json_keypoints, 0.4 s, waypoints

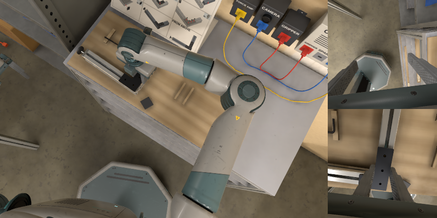R 582 -48 914, 0 0 -100, -44 -90 0, 37. L 421 331 1040, 0 0 -100, 91 -43 0, 128. Base. Camera 240 -182 1867, 24 2 -97, 15 -99 1
{"right": {"points": [582.3, -48.2, 1034.2, 594.4, -22.2, 914.3, 569.0, -73.3, 914.2]}, "left": {"points": [421.8, 331.1, 1160.4, 488.4, 299.7, 1040.2, 354.4, 362.6, 1040.6]}, "base": [0.0, 0.0, 0.000]}

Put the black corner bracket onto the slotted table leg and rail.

{"right": {"points": [582.5, -48.0, 1031.2, 586.4, -38.5, 911.2, 577.4, -56.5, 911.2]}, "left": {"points": [421.7, 331.6, 1160.1, 488.4, 300.0, 1040.0, 354.6, 363.4, 1040.3]}, "base": [-0.2, 0.2, 0.000]}
